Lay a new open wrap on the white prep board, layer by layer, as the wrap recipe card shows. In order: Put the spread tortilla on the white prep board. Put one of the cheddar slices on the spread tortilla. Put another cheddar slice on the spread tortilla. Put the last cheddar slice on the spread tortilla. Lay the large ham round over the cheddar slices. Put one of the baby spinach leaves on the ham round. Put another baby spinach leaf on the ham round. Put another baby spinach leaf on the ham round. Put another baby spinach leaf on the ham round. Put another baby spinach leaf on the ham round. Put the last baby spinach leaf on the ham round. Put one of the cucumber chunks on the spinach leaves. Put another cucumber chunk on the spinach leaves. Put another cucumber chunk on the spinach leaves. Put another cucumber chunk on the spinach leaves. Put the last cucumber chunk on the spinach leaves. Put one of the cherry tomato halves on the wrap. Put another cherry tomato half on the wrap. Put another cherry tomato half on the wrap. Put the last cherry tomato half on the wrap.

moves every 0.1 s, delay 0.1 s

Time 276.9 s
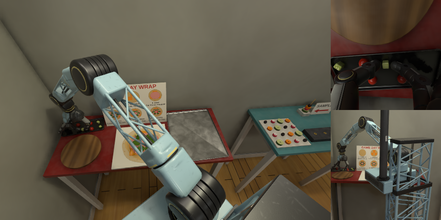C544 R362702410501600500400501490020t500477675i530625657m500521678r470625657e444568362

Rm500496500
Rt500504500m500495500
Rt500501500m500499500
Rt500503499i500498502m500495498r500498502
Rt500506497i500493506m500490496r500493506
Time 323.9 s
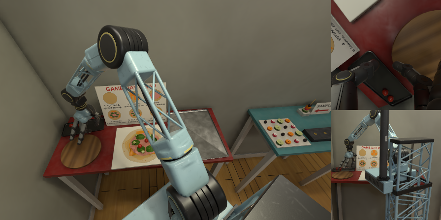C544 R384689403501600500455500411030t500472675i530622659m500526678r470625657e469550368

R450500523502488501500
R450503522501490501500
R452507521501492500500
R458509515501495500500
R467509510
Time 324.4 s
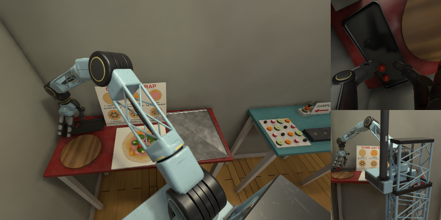C544 R357690415501600500474501404030t500472675i530622659m500526678r470625657e452571372

R483505505
hold
hold
hold
R499508501
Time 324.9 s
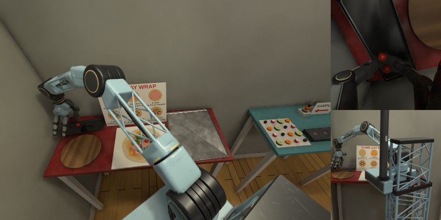C544 R348693418501600501475501403030t500472675i530622659m500526678r470625657e445580372

R500515501
R500518501
R500514500501500501500
R499508494
R498502489
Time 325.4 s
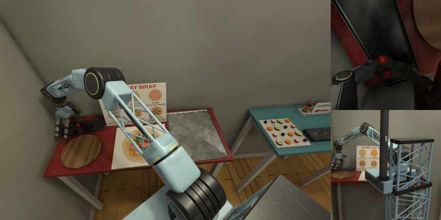C544 R348699418500600502475502403030t500472675i530622659m500526678r470625657e445584373

R497499486
R496499487
R497500491
hold
hold
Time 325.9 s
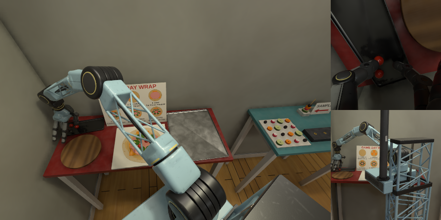C544 R347700412500600502475502403030t500472675i530622659m500526678r470625657e444581371

hold
hold
R502500506
R503500512
R503503512
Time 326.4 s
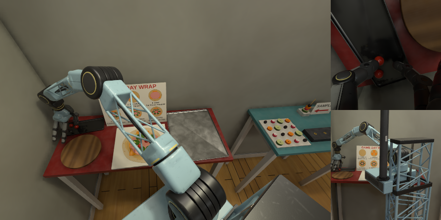C544 R347700413500600502475502403030t500472675i530622659m500526678r470625657e444581371

R501505508
R500507504
R500508501
R501506500
R501505500t500501500i500502498m500499500
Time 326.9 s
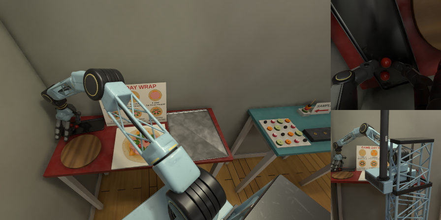C544 R347702417500600502475502403030t500472675i530622659m500525678r470625657e444585373

Rt500504501m500497501
Rt500504500
Rt500505500i500503497
Rt500505500m500496501
Rt500505500
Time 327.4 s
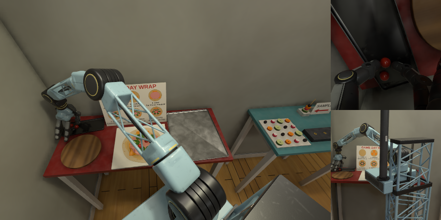C544 R347702417500600502475501403024t500476676i530621660m500523678r470625657e444585373

Rt500505500m500496500
Rt500505500m500495500
Rt500505500
Rt500499500m500501500
Rt500503498i500503497m500495498r500498502
Rt500507497i500499501m500489496r500493506
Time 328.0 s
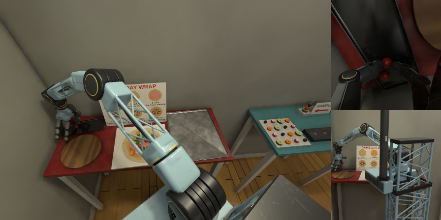C544 R347702417500600502475502403015t500482676i530621661m500520678r470625657e444585373

Rt500510497i500495504m500484495
Rt500509497i500493505m500486495r500492506
Ri500492506r500492506
Rt500509497i500492505r500492506
R500503499i500492505r500492505
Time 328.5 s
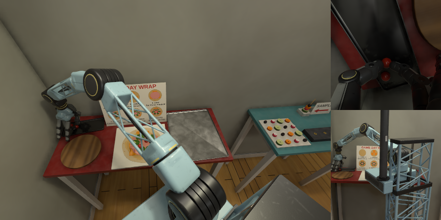C544 R347702417500600503475502403011t500483675i530613666m500518677r470615665e444585373

R500500499i500493504r500492505
R500495499i500493504r500492505
R500487499i500493504r500492505
R501481499
R501480499
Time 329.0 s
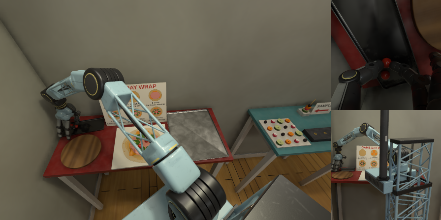C544 R348700417500600502475502403011t500483675i530602673m500518677r470603673e444583372

R500482500
R500489500
hold
hold
R513499496
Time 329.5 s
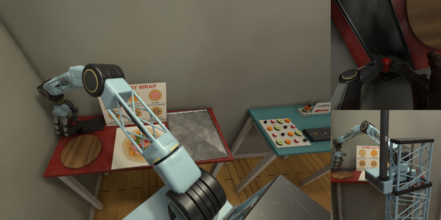C544 R348693417500600502475502403011t500483675i530599675m500518677r470600675e445579371

R528498491499501500500
R542496487
R549497485499501500500
R553498483499501500500
R554497483498501500500
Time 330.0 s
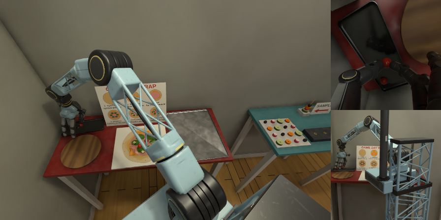C544 R364692411500600502474502403011t500483675i530599675m500518677r470600675e456565372

R554497484498501500500
R553497484498502499500
R553497484498502499500
R554497484
R555498485498501500500
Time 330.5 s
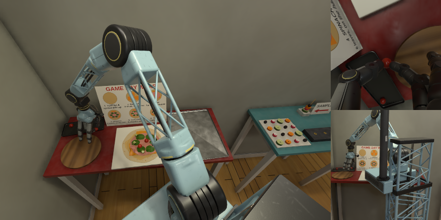C544 R392691403499600500471500404011t500483675i530599675m500518677r470600675e475547369

R554498486
R554497487498501499500
R554497487
R554497488
R554497489499501500500
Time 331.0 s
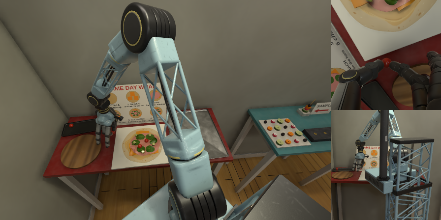C544 R422690395499600499470498405011t500483675i530599675m500518677r470600675e492534363

R555497490498502500500
R555498491
R554498492498501499500
R551500492
R539508494499501500500
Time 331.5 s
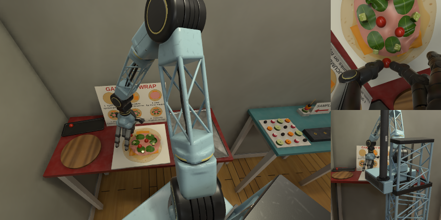C544 R451688390498600497468496405011t500483675i530599675m500518677r470600675e509524357

R524517496
R510522498
R503522499t500507497i500499500m500490497
R500513500t500502499m500497499
Rt500499500i500501500m500500499
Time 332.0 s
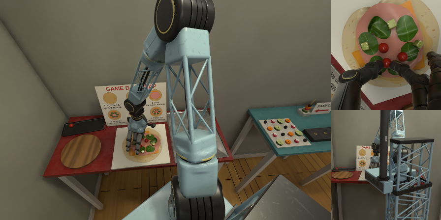C544 R463697388498600496467495406011t500483675i530599675m500518677r470600675e512526360

Ri500501500m500500499
Rt500499500m500500499
Rt500499500m500501500
Rt500497500m500502500
hold
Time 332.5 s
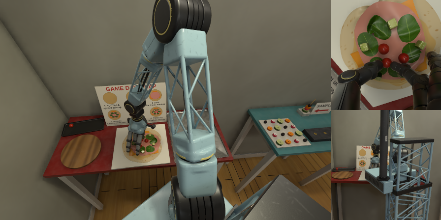C544 R463698388498600496467496406015t500481675i530599675m500520677r470600675e511527361

Rt500497500i500506497r500506497
Rt500496500i500514491m500501501r500514491
Ri500518488r500513491
Ri500516488m500500501r500512492
Ri500511491r500513490
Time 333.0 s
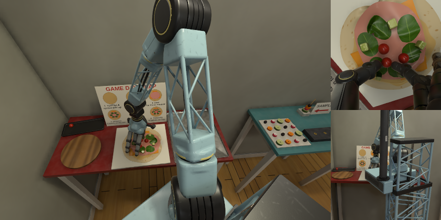C544 R463698388498600496467496406022t500477675i530612667m500523677r470610668e511527361

R499498500i500507494r500510492
R495488501
R487478502500499500500t500497500i500503498m500502500r500503497
R470482505501496500500t500496500m500504500
R453493508501495500500
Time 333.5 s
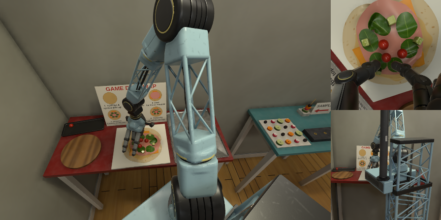C544 R460693388498600496467496406024t500476675i530624657m500522678r470623658e512525358

R445499510500494499500r500501499
R445499509500494500500
R446498508501494500500i500502498
R445499509502494500500
R445500509502494500500
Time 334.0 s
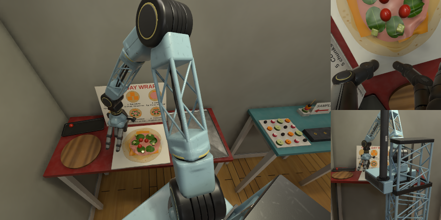C544 R433690393499600497478497403030t500472676i530623659m500526678r470624657e499531363

R446499510501494501500
R446498510501494501500
R446499511502493501500
R446499511502493500500
R447499512501494500500
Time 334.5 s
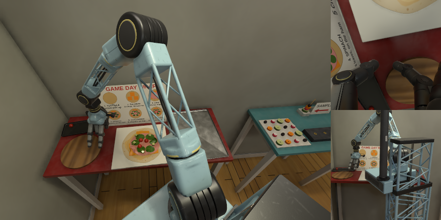C544 R404690398500600499490499401030t500472676i530623659m500526678r470625657e483542369

R447499513501495501500
R448499514502495501500
R448498515502495500500
R448499516501495500500
R448500518501495501500
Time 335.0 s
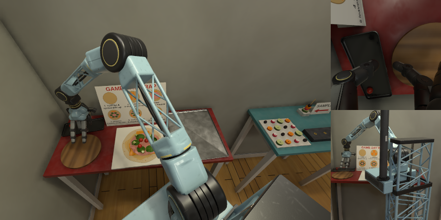C544 R375689405500600500500500400031t500472676i530623659m500526678r470625657e466557373

R448501518502494501500
R448503517502495501500
R449506515502496501500
R457509513
R468509509
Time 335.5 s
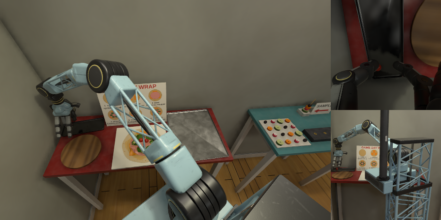C544 R347690414500600501509500400031t500472676i530623659m500526678r470625657e447580373

R483505505
hold
R500499501
hold
R500502500
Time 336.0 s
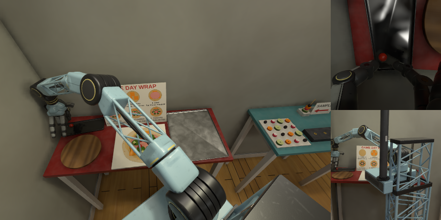C544 R338693417500600502510502400031t500472676i530623659m500526678r470625657e439590371

R500507500
R500514500
R499517500
R500515500
R501508496
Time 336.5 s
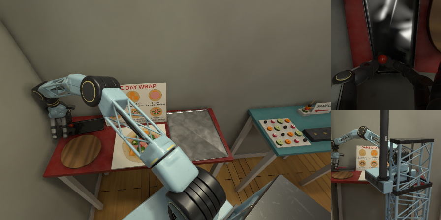C544 R338698417500600502510502400031t500472676i530623659m500526678r470625657e439592371

R501502491
R501499488
R502500488
R502501488
R501499489
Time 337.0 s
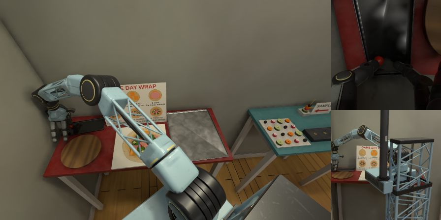C544 R338700413499600502510502400031t500472676i530623659m500526678r470625657e439590371

R500499493
hold
hold
hold
R500500504
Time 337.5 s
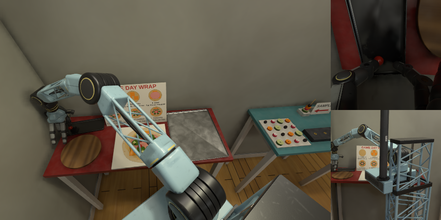C544 R339700410499600502510502400031t500472675i530623659m500526678r470625657e440588370

R500501509
R499501512
R499500511
R500503507
R500506503
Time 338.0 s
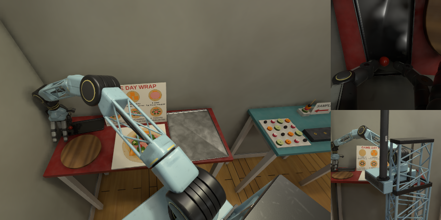C544 R338700414499600502510502400031t500472675i530623659m500526678r470625657e439591371

R500508500
R500507499
R500505500
Rm500501501
Rt500503500i500502498m500499501
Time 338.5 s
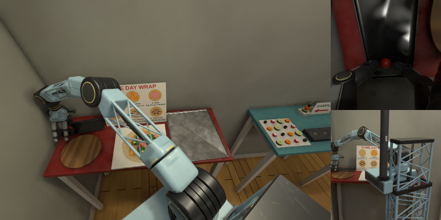C544 R338702415499600502510502400029t500472675i530623659m500525677r470625657e438593371

Rt500504500m500498501
hold
Rt500504500m500497501
Rt500504500
Rm500497501
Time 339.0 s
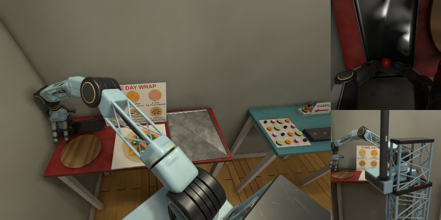C544 R338702414499600501510501400024t500476675i530622660m500524677r470625657e438593371

Rt500504501m500497501
Rt500504501m500497501
Rt500504501m500496501
Rt500505500m500496501
Rt500506499m500495500
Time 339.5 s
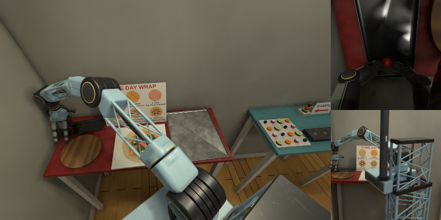C544 R338702415499600502510502400017t500481676i530622660m500521678r470625657e438593371

Rt500502499m500499500
Rt500505498i500501499m500493498r500497502
Ri500499501r500494505
Ri500498502m500492498
Ri500498502r500496504
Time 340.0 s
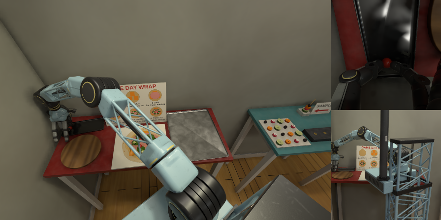C544 R338702415499600502510502400014t500483676i530620661m500520678r470621660e438593371

Ri500498502r500495504
Rr500493505
R501503500
R501499500
R501492500
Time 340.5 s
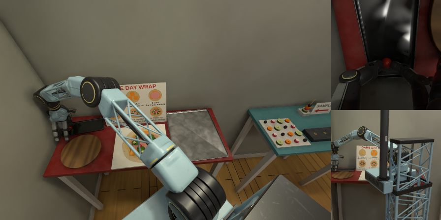C544 R338702415499600502510502400013t500483676i530618663m500519678r470613666e438593371

R501484500i500499501r500499501
R500480500
R500481500r500499501
R500485500
hold
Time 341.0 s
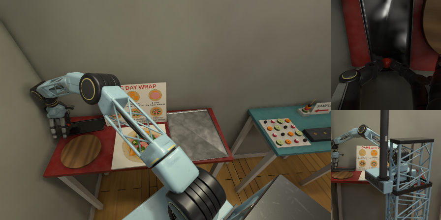C544 R338694415499600502510502400013t500483676i530617664m500519678r470612667e440588370

hold
hold
hold
R514499496
R528499492e524473509
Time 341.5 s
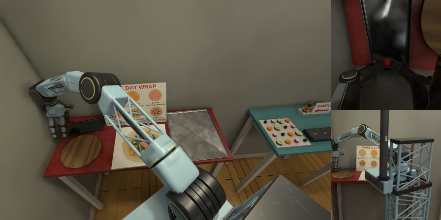C544 R339693414499600502510502401013t500483676i530617664m500519678r470611667e440587370

R542496489499500500500
R548496485
R551497483
R554497483
R555497484498500499500
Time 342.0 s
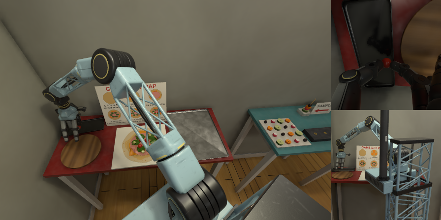C544 R363692407499600502510502400013t500483676i530617664m500519678r470611667e457567374

R554497484
R553497483498500499500
R554496483
R554497484498500499500
R554497484
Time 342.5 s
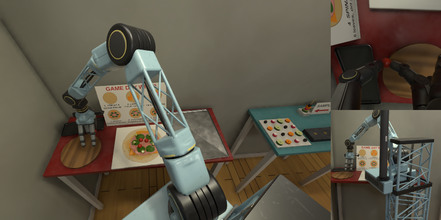C544 R392690398500600500510501400013t500483676i530617664m500519678r470611667e475549371

R554498484
R554497483498500499500
R554497483
R554498484
R553498484
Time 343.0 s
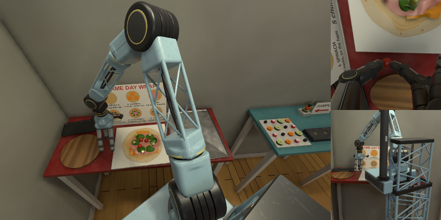C544 R421689389500600499510499400013t500483676i530617664m500519678r470611667e492535365

R553497484498500500500
R554497483
R555498484
R554498483499500499500
R553498483498500499500
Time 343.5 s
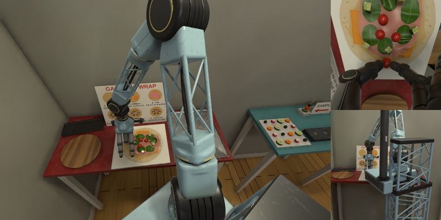C544 R450688380499600498510498400013t500483676i530617664m500519678r470611667e509524356

R552498484
R550500485
R537508489499500499500
R521517494
R508522498
